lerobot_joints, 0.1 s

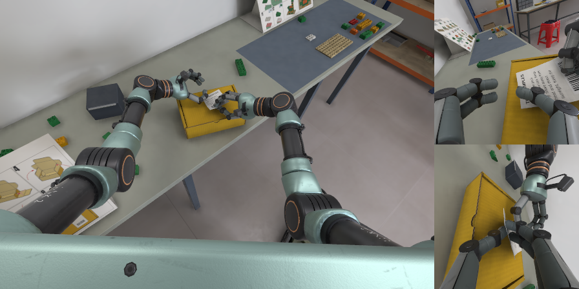R joints 23 -7 69 55 -68 -51, 624 11 111, 36 83 -43, 54 19 82, 0, tips 0 -6 144, 12 5 146, -12 10 146. L joints 39 1 43 68 -57 -14, 720 71 107, 50 -77 -40, -87 -40 -30, 27, tips 0 23 130, 12 -21 131, -12 -21 131. Torso joints 702. Base. Head 2 60. Camera 121 2 707, 50 2 -87, 3 -100 0
{"right_j1.pos": 22.7, "right_j2.pos": -6.9, "right_j3.pos": 69.4, "right_j4.pos": 55.2, "right_j5.pos": -67.5, "right_j6.pos": -51.4, "right_grip.pos": 0, "right_thumb_x.pos": 0.0, "right_thumb_y.pos": -5.9, "right_thumb_z.pos": 144.1, "right_index_x.pos": 11.5, "right_index_y.pos": 4.5, "right_index_z.pos": 145.6, "right_middle_x.pos": -11.5, "right_middle_y.pos": 10.0, "right_middle_z.pos": 146.2, "left_j1.pos": 38.6, "left_j2.pos": 1.3, "left_j3.pos": 42.7, "left_j4.pos": 68.4, "left_j5.pos": -57.3, "left_j6.pos": -14.2, "left_grip.pos": 21, "left_thumb_x.pos": 0.0, "left_thumb_y.pos": 22.6, "left_thumb_z.pos": 130.1, "left_index_x.pos": 11.5, "left_index_y.pos": -20.9, "left_index_z.pos": 131.1, "left_middle_x.pos": -11.5, "left_middle_y.pos": -21.1, "left_middle_z.pos": 130.6, "t1.pos": 702.2, "forward.pos": 0.0, "left.pos": 0.0, "turn_left.pos": 0.0, "pan.pos": 1.9, "tilt.pos": 60.0}

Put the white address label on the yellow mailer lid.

{"right_j1.pos": 22.6, "right_j2.pos": -6.9, "right_j3.pos": 69.5, "right_j4.pos": 55.1, "right_j5.pos": -67.5, "right_j6.pos": -51.4, "right_grip.pos": 0, "right_thumb_x.pos": 0.0, "right_thumb_y.pos": 1.0, "right_thumb_z.pos": 141.1, "right_index_x.pos": 11.5, "right_index_y.pos": -5.8, "right_index_z.pos": 140.1, "right_middle_x.pos": -11.5, "right_middle_y.pos": 4.1, "right_middle_z.pos": 143.6, "left_j1.pos": 39.8, "left_j2.pos": 0.3, "left_j3.pos": 38.0, "left_j4.pos": 69.6, "left_j5.pos": -55.2, "left_j6.pos": -17.7, "left_grip.pos": 21, "left_thumb_x.pos": 0.0, "left_thumb_y.pos": 22.5, "left_thumb_z.pos": 130.1, "left_index_x.pos": 11.5, "left_index_y.pos": -21.7, "left_index_z.pos": 131.2, "left_middle_x.pos": -11.5, "left_middle_y.pos": -21.1, "left_middle_z.pos": 130.5, "t1.pos": 702.2, "forward.pos": 0.1, "left.pos": 0.0, "turn_left.pos": 0.0, "pan.pos": 1.9, "tilt.pos": 60.0}
